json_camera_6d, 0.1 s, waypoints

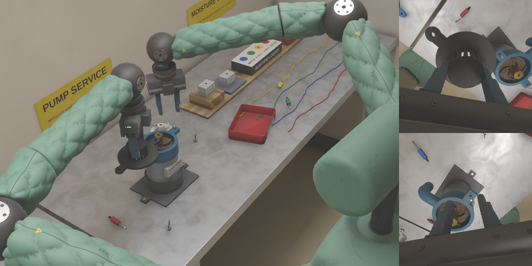R -93 -74 1703, 6 80 60, 97 -19 15, 42. L -166 35 1506, 6 79 61, 11 -61 79, 55. Camera 1199, -6 -80 -60
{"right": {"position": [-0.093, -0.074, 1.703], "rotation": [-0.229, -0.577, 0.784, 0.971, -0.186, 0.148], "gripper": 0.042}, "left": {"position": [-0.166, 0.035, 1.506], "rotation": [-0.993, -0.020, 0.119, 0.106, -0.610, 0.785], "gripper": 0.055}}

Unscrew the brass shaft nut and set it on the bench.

{"right": {"position": [-0.117, -0.047, 1.659], "rotation": [0.038, -0.606, 0.794, 0.997, -0.026, -0.068], "gripper": 0.042}, "left": {"position": [-0.180, 0.067, 1.465], "rotation": [-0.992, -0.014, 0.122, 0.105, -0.610, 0.786], "gripper": 0.045}}
